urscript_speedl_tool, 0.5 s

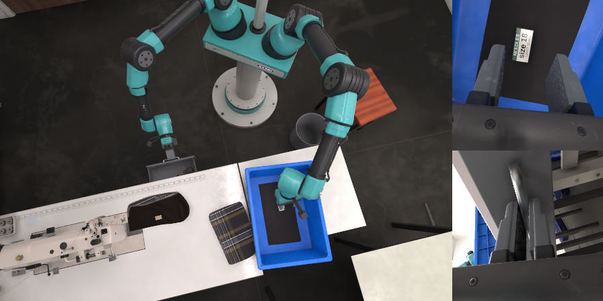R -287 1297 251, 22 21 -95, -5 98 20, 8. L 254 1090 13, 10 91 -41, -97 0 -24, 44. Camera 1323, 0 98 22, 100 0 0

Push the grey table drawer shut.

speedl(in_tool([-0.001, -0.039, 0.172, 0.00, 0.00, 0.00]), a=5) # right
rq_move(254) # right
speedl(in_tool([-0.045, 0.000, -0.216, 0.00, 0.34, 0.00]), a=5) # left
rq_move(136) # left
